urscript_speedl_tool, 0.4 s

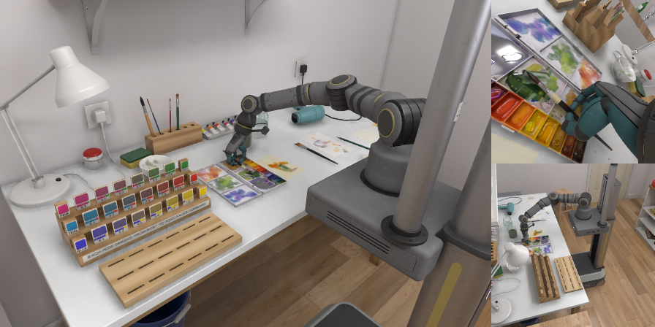R -14 627 1105, 18 98 10, -83 21 -51, 1, tips 15 28 91, 16 47 92, 5 37 54. Base. Camera 634, 1 49 87, 100 -2 0

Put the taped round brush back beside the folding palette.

speedl(in_tool([0.000, 0.001, -0.053, 0.00, 0.00, 0.00]), a=5)
rq_move(227)
set_thumb([-0.003, -0.013, 0.000])
set_index([-0.003, 0.018, -0.001])
set_middle([0.000, -0.001, 0.009])
set_base([0.000, 0.000, 0.000])
